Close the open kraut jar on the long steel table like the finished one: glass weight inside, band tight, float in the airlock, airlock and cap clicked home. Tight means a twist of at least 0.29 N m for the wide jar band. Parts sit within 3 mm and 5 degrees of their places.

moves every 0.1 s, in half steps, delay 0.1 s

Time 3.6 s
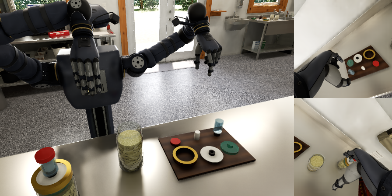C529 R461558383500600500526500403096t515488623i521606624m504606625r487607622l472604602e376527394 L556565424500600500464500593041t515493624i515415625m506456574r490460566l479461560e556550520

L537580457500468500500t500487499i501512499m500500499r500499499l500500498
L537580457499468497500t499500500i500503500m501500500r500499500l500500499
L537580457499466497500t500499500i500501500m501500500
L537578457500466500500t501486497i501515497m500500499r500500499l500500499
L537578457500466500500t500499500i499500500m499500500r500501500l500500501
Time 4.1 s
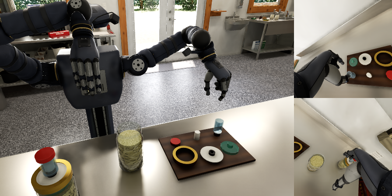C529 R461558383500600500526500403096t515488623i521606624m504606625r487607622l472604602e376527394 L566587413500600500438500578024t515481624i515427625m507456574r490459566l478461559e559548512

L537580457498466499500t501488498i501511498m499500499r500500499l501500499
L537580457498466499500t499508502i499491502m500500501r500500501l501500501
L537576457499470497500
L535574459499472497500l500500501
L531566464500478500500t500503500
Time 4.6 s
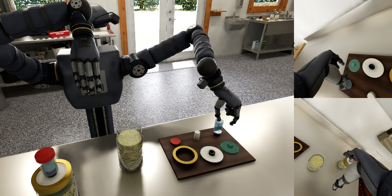C529 R461558383500600500526500403096t515488623i521606624m504606625r487607622l472604602e376527394 L577611400500600500415500553020t515478625i515428626m506457574r490460566l479461560e561545494

L527554469500484500500
L519538479498488499500
L510524489
L504510493498498499500
hold
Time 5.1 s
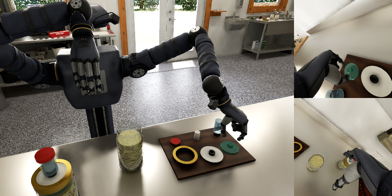C529 R461558383500600500526500403096t515488623i521606624m504606625r487607622l472604602e376527394 L582623393500600500410500543022t515479624i515427626m506456574r490460566l479461560e561545480

L500500500
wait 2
L499506502
L500518500
L500530500
L500536500t500498500i500502500
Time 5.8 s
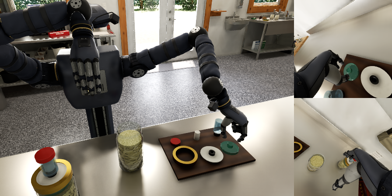C529 R461558383500600500526500403096t515488623i521606624m504606625r487607622l472604602e376527394 L583625393500600500409500542022t515479624i515427626m506456574r490460566l479461560e562546479

L500532500t500494500i500506500
L500520500i500506500e499500489
L500508500t500495500i500507500
Lt500496500i500507500
Lt500496500i500507500
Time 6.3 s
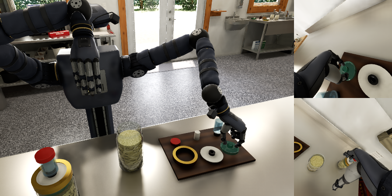C529 R461558383500600500526500403096t515488623i521606624m504606625r487607622l472604602e376527394 L583632393500600500409500542014t515474624i515433626m506456574r490460566l479461560e562547476

L500500500t500496500i500507500
Lt501500500i500504500
Lt501493498i502508497m500500499r500500499l500500499
Lt501486496i502514495m500500497r500500497l500500497
Lt501481494i503517493l501500497
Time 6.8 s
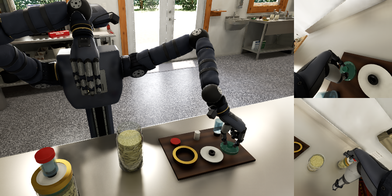C529 R461558383500600500526500403096t515488623i521606624m504606625r487607622l472604602e376527394 L583632393500600500409500542009t515472624i516439626m506456574r490460566l479461559e562547476

Lm500500497r500500497
Li503517494m500500497r500500497l501499497
Lt502482495m500500497
Lm500500497r500500497
Lm500500497r500500497l500500498
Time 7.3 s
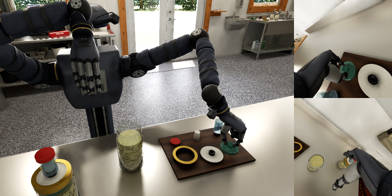C529 R461558383500600500526500403096t515488623i521606624m504606625r487607622l472604602e376527394 L583632393500600500409500542007t515471624i516440626m506456569r490460561l479460555e562547476

Le503508503
Lm500500497r500499497l500500498e510520509
Le513528513
L500496500m500500497l500499498e512530514
L500484500e510522516
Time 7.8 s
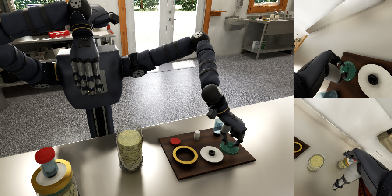C529 R461558383500600500526500403096t515488623i521606624m504606625r487607622l472604602e376527394 L583632393500600500409500542007t515470624i516440626m507456565r490459557l479460552e564550478

L492464499500502500500m500499498r499499499e503504516
L474440496500506500500
L454428493500508500500
L434426491500510500500r500498499l500499500
L420432489500512500500
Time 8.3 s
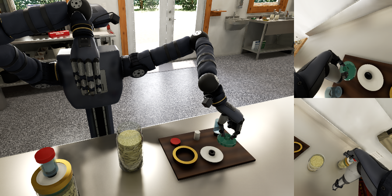C529 R461558383500600500526500403096t515488623i521606624m504606625r487607622l472604602e376527394 L576619392500600500411500547008t515470624i516439626m507455563r490458556l478459551e564550482

L414440487500514500500
L410444485502516501500
L408446487502516501500
L406450486500516500500
L406452486500516500500
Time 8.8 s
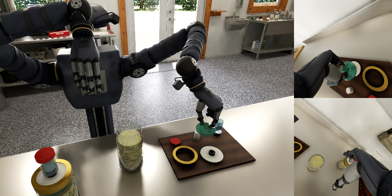C529 R461558383500600500526500403096t515488623i521606624m504606625r487607622l472604602e376527394 L551603389500600500419500559008t515470624i516439626m507455563r490457556l478458551e558539479

L406454486500516500500
L404458485499516502500
L402460485499516502500e468468470
L402464485500516500500e476482463
L400468484502516501500e479492453
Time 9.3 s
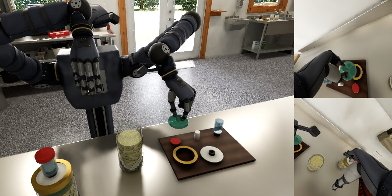C529 R461558383500600500526500403096t515488623i521606624m504606625r487607622l472604602e376527394 L525591385501600500429501570008t515470624i516439626m507455563r490457556l478458551e549528472

L400476484501516503500e482500446
L400482484499514502500e485510436
L399492486499512502500e479510430
L406500486499512502500e474512431
L422506489500510500500e482526433
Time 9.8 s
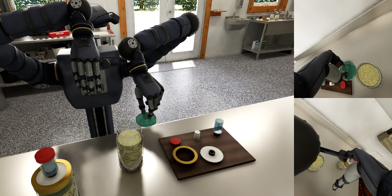C529 R461558383500600500526500403096t515488623i521606624m504606625r487607622l472604602e376527394 L497587381500600500439500579008t515470624i516439626m507455563r490457556l478458551e543528455

L438510490500506500500e501566420
L460510493500504500500e517602415
L484506497499500502500e519604435
L498502499e512560470
L499498502499500502500e504518493
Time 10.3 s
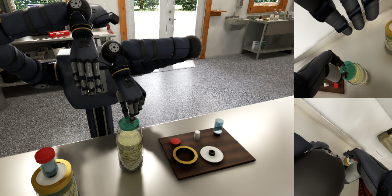C529 R461559382500600500526500403096t515488623i521606624m504606625r487607622l472604602e376527394 L485589379500600500442500581008t515470624i516439626m507455563r490457556l478458551e543546435

L497496503
hold
hold
L500510500e502512494
L497522501500502500500e504514495
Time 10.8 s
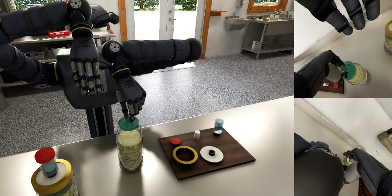C529 R461558383500600500526500403096t515488623i521606624m504606625r487607622l472604602e376527394 L485589379500600500442500581008t515470624i516439626m507455563r490457556l478458551e543549434

L495534503e499492504
L496540501e499504497
L497540501
L500536500
L500524500
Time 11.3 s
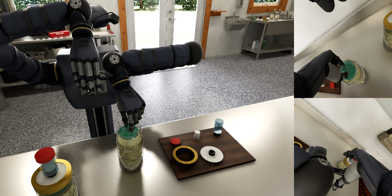C529 R461558383500600500526500403096t515488623i521606624m504606625r487607622l472604602e376527394 L484599379500600500443500582008t515470624i516439626m507455563r490457556l478458551e544552433

L499512502
L499504502
hold
L500498500
hold
hold
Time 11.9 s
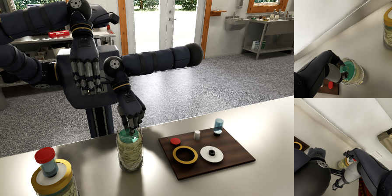C529 R461558383500600500526500403096t515488623i521606624m504606625r487607622l472604602e376527394 L484602379500600500443500582008t515470624i516439626m507455563r490457556l478458551e544553433

Le497488503
L501500503
Le498484508
L502504501t502487496i502513495
L500502500t501496499i501505499
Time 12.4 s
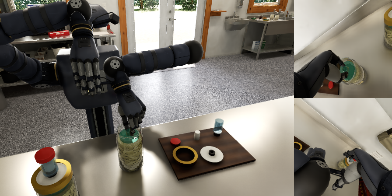C529 R461558383500600500526500403096t515488623i521606624m504606625r487607622l472604602e376527394 L485602380500600500443500582008t515470624i516439626m507455563r490457556l478458551e544551434

Lt500501500i500499500
Lt500502500i500498500
Lt500503500i500497500
Lt500503500i500497500
hold
Lt500499500i499498500
L500498500t500499500
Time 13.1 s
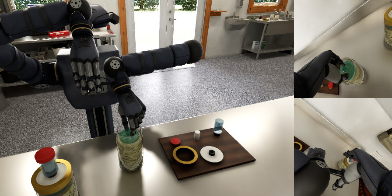C529 R461558383500600500526500403096t515488623i521606624m504606625r487607622l472604602e376527394 L484603380500600500443500582014t515475624i516435626m507455563r490457556l478458551e544550434

L500488500
L502474501501498498500t500503500i500495500m500500502r500501502l500501501
L508454502501494498500t500506500i500492500m500502504r500502503l501502503e492458518
L518440502500492500500m500500506r500502507l501502506e494438538
L551456506500488500500m500501508r500501504l500501504e511444558
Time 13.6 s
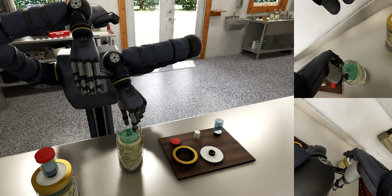C529 R461558383500600500526500403096t515488623i521606624m504606625r487607622l472604602e376527394 L486595380500600500440500580020t515477624i515429626m507456566r490458558l478460553e543546436

L585482511500482500500l500500502e529472566
L599504511500478500500m500501505r500500502l500500502
L600518509500478500500
L596528508500476500500
L592532507500476500500r500500502l501500502e530516543
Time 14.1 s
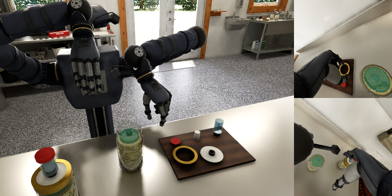C529 R461558383500600500526500403096t515488623i521606624m504606625r487607622l472604602e376527394 L509594382500600500427500568023t515480624i515426626m507457574r490459563l478460558e551541451

L590538506501474498500
L588542508499474497500
L586550507501474498500r500501501l500501501e521522526
L585554504500474500500e516516522
L583554504500476500500r500501501
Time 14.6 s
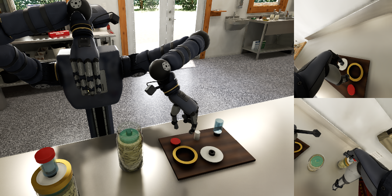C529 R461558383500600500526500403096t515488623i521606624m504606625r487607622l472604602e376527394 L534606384500600501412500548023t515480624i515426626m507457574r490459565l479461560e558546461

L580556505501478498500
L578556506499480497500e511522510
L572554505498482499500e506510508
L562544503500484500500
L549532503501488498500
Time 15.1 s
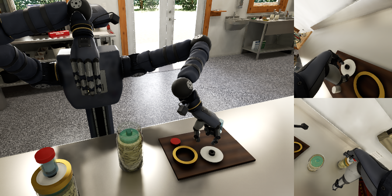C529 R461558383500600500526500403096t515488623i521606624m504606625r487607622l472604602e376527394 L555621385500600500405500530023t515480624i515426626m507457574r490460566l478461560e562552465

L533522502
L520512502500498500500
L510506501500498500500
L502502501
hold
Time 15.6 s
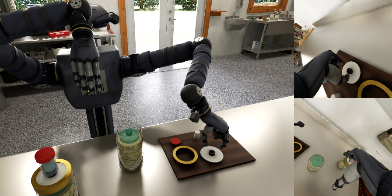C529 R461558383500600500526500403096t515488623i521606624m504606625r487607622l472604602e376527394 L562626385500600501403500526023t515480624i515426626m507457574r490460566l478461560e563554465

hold
hold
L498510499
L498522499e498498493
L500532500e495494490
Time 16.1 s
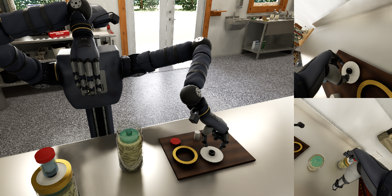C529 R461558383500600500526500403096t515488623i521606624m504606625r487607622l472604602e376527394 L562627385500600501403500526023t515480624i515426626m507457574r490460566l478461560e563554465

L500534500t500496500i500506499e495498488
L500526500t500495500i500507500
L499516502i500506500
L499508502t500496500i500505500
Lt500496500i501506500
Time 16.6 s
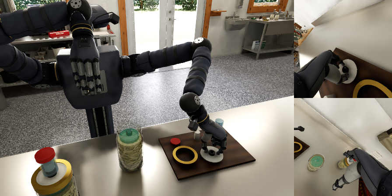C529 R461558383500600500526500403096t515488623i521606624m504606625r487607622l472604602e376527394 L562634385500600500403500526015t515475624i515432626m507457574r490460566l478461560e562554462

Lt500496500i501506500
Lt500501500i501506500
Li500507500
Li500507500
Lt500494499i500504499
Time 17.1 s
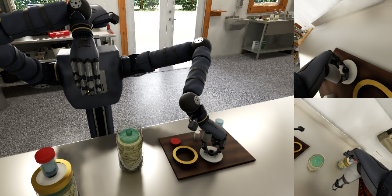C529 R461558383500600500526500403096t515488623i521606624m504606625r487607622l472604602e376527394 L562633385501600500403501526012t515476625i516439626m507457574r490460566l478461560e562554462

Lt501486497i501508497m500500498r500500498l501499498
Lt502479495i503513494m500500497r500500497
Lt502479494i503516493l501500497
L502504501i503517494m500500497r500500497l501500497
Lt501481495m500500497r500500497
L502500501m500500497r500500497l500500498
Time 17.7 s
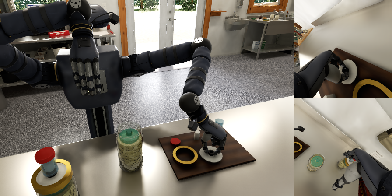C529 R461558383500600500526500403096t515488623i521606624m504606625r487607622l472604602e376527394 L562634385500600500403500526009t515473624i516440625m507457571r490460563l479461557e562554462

L500492500m500500497r500500497l500500498
L497476501500502500500t502483496i502515495m500500497l500500498
L489450501500506500500t502489498i501510497m500500497r500499497l500499498
L477428499500512500500t502491498i501508497m500500497l500499498
L457420496500516500500i501509497m500499498
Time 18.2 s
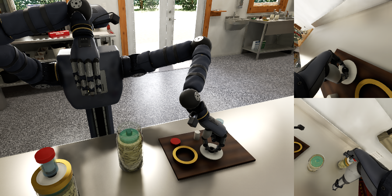C529 R461558383500600500526500403096t515488623i521606624m504606625r487607622l472604602e376527394 L561628385500600501404500528009t515473625i516439626m507457566r490460559l479460553e562552464

L442420496500518500500r499499499l500499499
L431426492500520500500m500499499
L425432492500522500500r500498499l500499499
L420438493500524500500t500491498
L418442494500524500500e480470489
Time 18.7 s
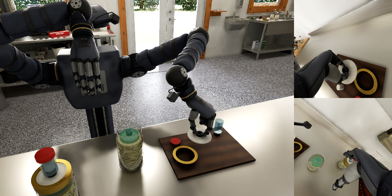C529 R461558383500600500526500403096t515488623i521606624m504606625r487607622l472604602e376527394 L545607384501600500410501545011t516473625i515439626m507455564r490458557l478459552e558543466

L414446493501524503500e480472485
L413450490501526503500e475468481
L408456491500526500500e469466477
L404464492500524500500e466468474
L402472491500522500500e462470469
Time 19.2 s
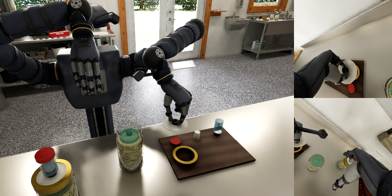C529 R461558383500600500526500403096t515488623i521606624m504606625r487607622l472604602e376527394 L521593382501600500424500565011t515473625i515439626m507455564r490457556l478459551e551534462

L403480489499522502500e467482460
L404492490499520502500e472494451
L410502492499518502500t501489497i502511497e468498450
L423508492502514501500t501487497i502513496e481520443
L437510494502510501500t500490498i501510497m500500499r499499499e506570424
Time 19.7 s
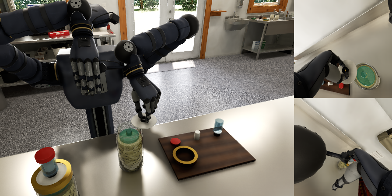C529 R461558383500600500526500403096t515488623i521606624m504606625r487607622l472604602e376527394 L495589380501600500438500578011t515473625i516439626m507455564r490457556l478459551e541529450

L457512496500508500500t500489498i501511497e520608418
L482510498499504502500t501487497i502513496e521612435
Lt501485496i502514495e514574464
Lt502484495i503516494
Lt502482495i503517494
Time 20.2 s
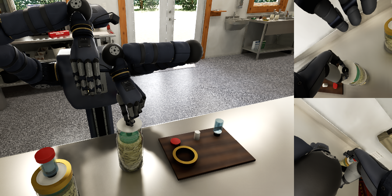C529 R461558382500600500526500403096t515488623i521606624m504606625r487607622l472604602e376527394 L485591379500600500443499582010t515473625i515439626m507455563r490457556l478458551e544551433

Lt502481494i503518493
hold
hold
hold
hold
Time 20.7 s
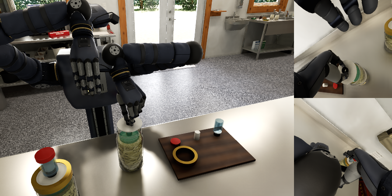C529 R461558383500600500526500403096t515488623i521606624m504606625r487607622l472604602e376527394 L485591379500600500443500582009t515472624i515440626m507455563r490457556l478458551e544551433

hold
hold
hold
L500502500500512500500e506492513
L498504499500524500500e513486523
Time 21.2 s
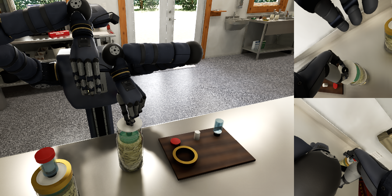C529 R461558383500600500526500403096t515488623i521606624m504606625r487607622l472604602e376527394 L485591379500600500444500583009t515472624i515440626m507455563r490457556l478458551e544551433

L497506501500530500500e516486528
L496508501500534500500e518488529
L496508501500532500500e515490526
L496506501500528500500e513488525
L498504499499516502500
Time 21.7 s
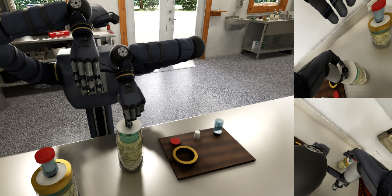C529 R461558383500600500526500403096t515488623i521606624m504606625r487607622l472604602e376527394 L484593379500600501469500595009t515472624i515440626m507455563r490457556l478458551e548548440

hold
L500500500500500500500
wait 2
L500504500
L500510500e499492504
L500512500e498486508
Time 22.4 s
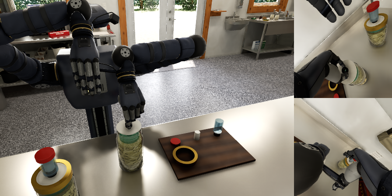C529 R461558383500600500526500403096t515488623i521606624m504606625r487607622l472604602e376527394 L484594379500600500474500597009t515472624i515440626m507455563r490457556l478458551e549547442

L500508500e496486505
hold
hold
hold
hold
